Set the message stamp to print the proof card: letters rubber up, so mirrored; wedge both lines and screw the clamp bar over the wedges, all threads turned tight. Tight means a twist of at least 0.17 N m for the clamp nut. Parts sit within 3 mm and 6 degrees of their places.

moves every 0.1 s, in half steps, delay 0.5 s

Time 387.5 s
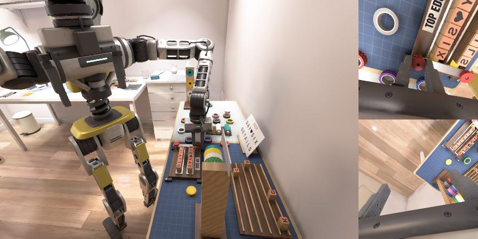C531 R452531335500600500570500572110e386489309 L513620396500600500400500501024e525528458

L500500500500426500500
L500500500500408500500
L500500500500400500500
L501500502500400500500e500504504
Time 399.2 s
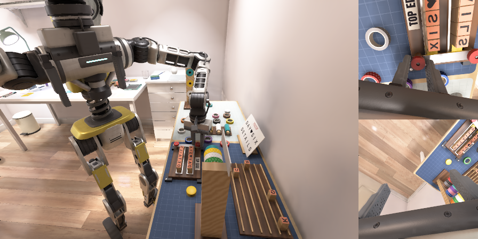C531 R452531335500600500570500572110e386489309 L513620396500600500411500545029e522543465

L500500500500506500500
L500500500500524500500
L500500500500548500500
L500500500500574500500
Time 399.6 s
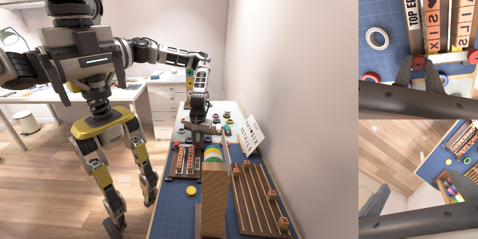C531 R452531335500600500570500572110e386489309 L513620397500600500410500544023e522543465

L500500500500592500500
L500500500500598500500e504488494
L500500500500600500500
L500500500500602500500
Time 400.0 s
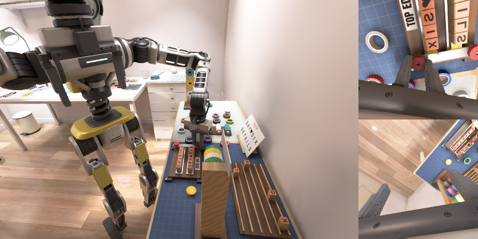C531 R452531335500600500570500572110e386489309 L513620396500600500421500561023e522542465

L500500500500602500500
L500500500500600500500e503488492
L500500500500600500500
L500500500500602500500
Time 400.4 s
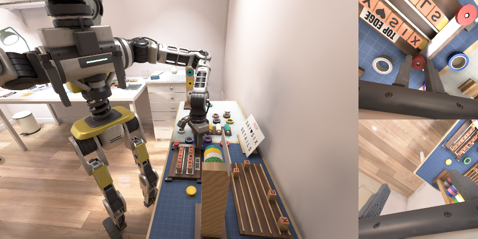C531 R452531335500600500570500572110e386489309 L513620396500600500481500598023e523540464

L500500500500602500500
L500500500500600500500
L500500500500600500500e503488492
L500500500500602500500
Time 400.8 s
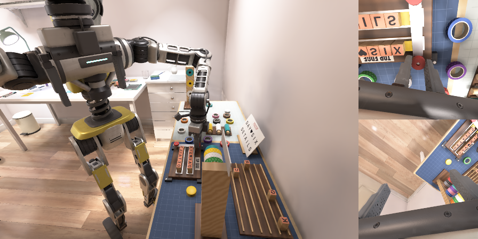C531 R452531335500600500570500572110e386489310 L513620396500600500555500583023e524538463

L500500500500602500500
L500500500499600498500
L500500500499600498500e502488495
L500500500500602500500
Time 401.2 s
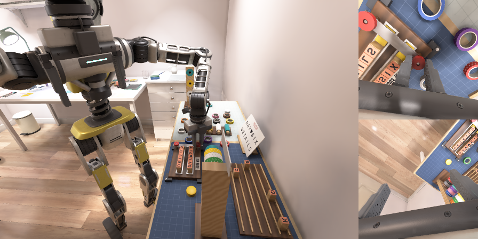C531 R452531335500600500570500572110e386489310 L513620396500600500598500521023e524537462

L500500500500602500500
L500500500499600498500
L500500500499600498500e502488495
L500500500500602500500
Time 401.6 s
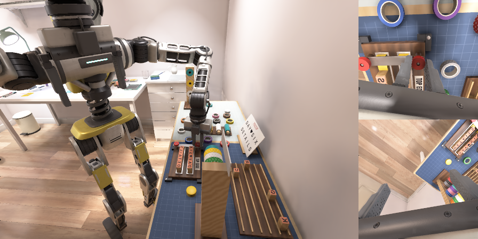C531 R452531335500600500570500572110e386489310 L513620396500600500585500447023e524535461

L500500500500602500500
L500500500500600500500
L500500500500600500500e501490493
L500500500500602500500
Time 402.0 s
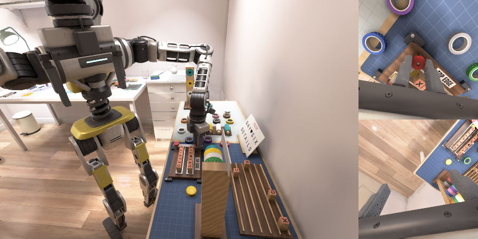C531 R452531335500600500570500572110e386489309 L513620396500600500524500403023e525533460

L500500500500602500500
L500500500500600500500
L500500500500596500500e501490493
L500500500500582500500
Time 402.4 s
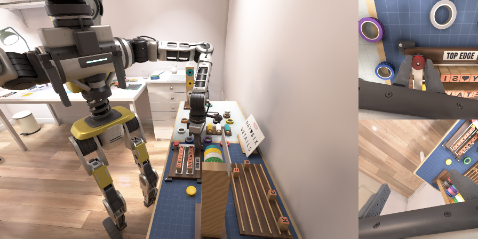C531 R452531335500600500570500572110e386489309 L513620396500600500458500409023e525532460

L500500500500562500500
L500500500500534500500
hold
hold
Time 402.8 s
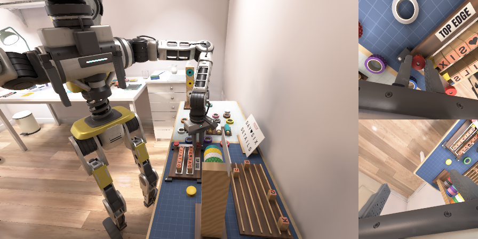C531 R452531335500600500570500572110e386489309 L513620397500600500404500472023e525529458

L499500498500500500510
L500500500500500500506
hold
hold
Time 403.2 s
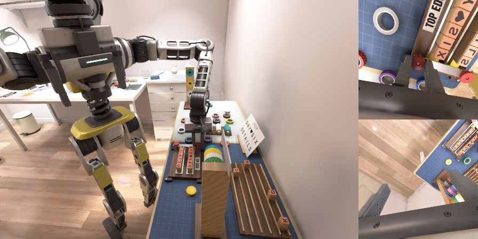C531 R452531335500600500570500572110e386489309 L513620397500600500400500501023e525529458

L500500500500496500500
L500500500500476500500
L500500500500452500500
L500502500500428500500e500502500
